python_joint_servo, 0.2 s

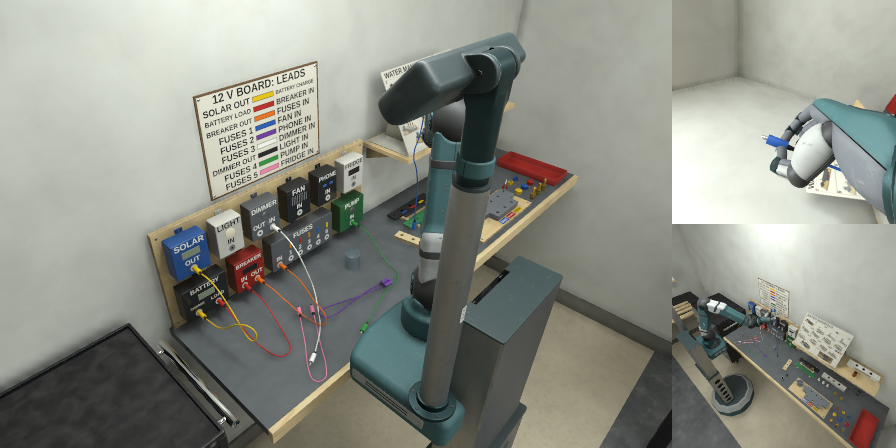R joints 53 9 115 -59 110, 445 -467 1541, 83 -17 53, -20 -98 0, 2, tips 17 34 107, 19 57 107, 6 46 62. Torso joints 778. Base. Camera -320 700 1951, 57 -59 -57, -72 -69 0
arm.servo_j([0.925, 0.156, 2.014, -1.033, 1.925])
arm.gripper.move(0.002)
arm.move_thumb(0.017, 0.034, 0.107)
arm.move_index(0.019, 0.057, 0.107)
arm.move_middle(0.006, 0.046, 0.062)
torso.move(0.778)
base.move(0.000, 0.000, 0.000)

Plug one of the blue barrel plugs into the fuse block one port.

arm.servo_j([0.917, 0.232, 2.070, -1.163, 1.923])
arm.gripper.move(0.001)
arm.move_thumb(0.018, 0.041, 0.103)
arm.move_index(0.020, 0.050, 0.103)
